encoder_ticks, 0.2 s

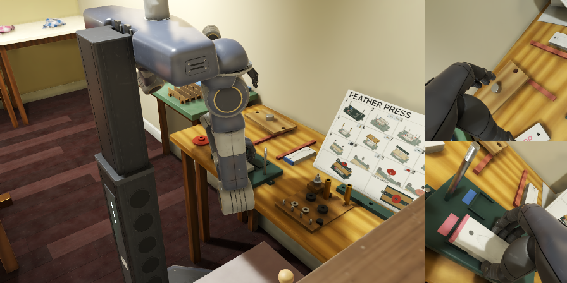R joints 27 4 -93 103 -30 -86 62, 322 41 43, 1 -2 -100, 100 2 1, 46, tips 15 16 124, 21 77 125, 4 77 125, -12 76 122, -28 73 109. L joints 61 53 -66 112 51 -86 11, 479 222 238, 0 0 -100, -94 34 0, 96, tips 15 12 123, 21 -106 124, 4 -106 125, -13 -107 122, -28 -104 102. Torso joints 645. Base. Camera -395 -868 807, 48 72 -51, 82 -57 -3
2359,2095,992,3215,1707,1069,2753,46,15,16,124,21,77,125,4,77,125,-12,76,122,-28,73,109,2743,2651,1302,3321,2627,1070,2178,96,15,12,123,21,-106,124,4,-106,125,-13,-107,122,-28,-104,102,645,0,0,2048

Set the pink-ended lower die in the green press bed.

2358,2095,992,3215,1707,1069,2755,56,15,9,124,21,84,125,4,84,125,-12,83,122,-28,83,109,2744,2651,1302,3321,2627,1070,2178,96,15,12,123,21,-106,124,4,-106,125,-13,-107,122,-28,-104,102,645,0,0,2048
